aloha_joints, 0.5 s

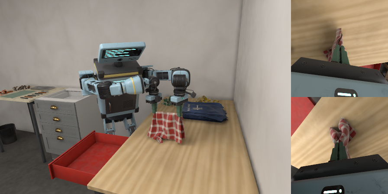R joints 112 -11 -83 72 87 -96 60, 445 141 998, 1 1 -100, -38 92 0, 2. L joints 120 28 -92 64 95 -93 -122, 626 225 1025, 1 0 -100, 38 -92 0, 3. Torso joints 439. Base. Camera 1502 -316 1448, -90 34 -29, 37 93 -5
[2.093, 0.487, -1.606, 1.114, 1.655, -1.631, -2.121, 0.03, 1.960, -0.193, -1.451, 1.254, 1.513, -1.676, 1.053, 0.02, 0.439, 0.000, 0.000, 0.000]

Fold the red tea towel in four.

[2.024, 0.503, -1.613, 1.154, 1.618, -1.568, -2.099, 0.05, 1.866, -0.179, -1.544, 1.276, 1.450, -1.577, 1.063, 0.04, 0.439, 0.000, 0.000, 0.000]
